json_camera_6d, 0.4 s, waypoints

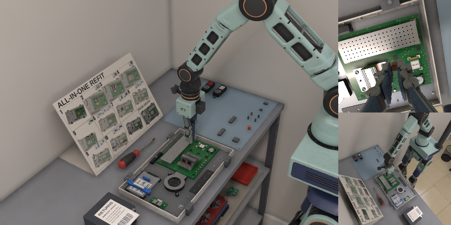R 79 87 1538, 4 80 60, 56 -51 65, 10. Base. Camera 1077, -3 -80 -60
{"arm": {"position": [0.079, 0.087, 1.538], "rotation": [-0.825, -0.318, 0.468, 0.564, -0.514, 0.646], "gripper": 0.010}, "base": [0.000, 0.000, 0.000]}

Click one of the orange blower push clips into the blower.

{"arm": {"position": [0.023, 0.140, 1.473], "rotation": [-0.825, -0.318, 0.467, 0.564, -0.511, 0.649], "gripper": 0.000}, "base": [0.000, 0.000, 0.000]}
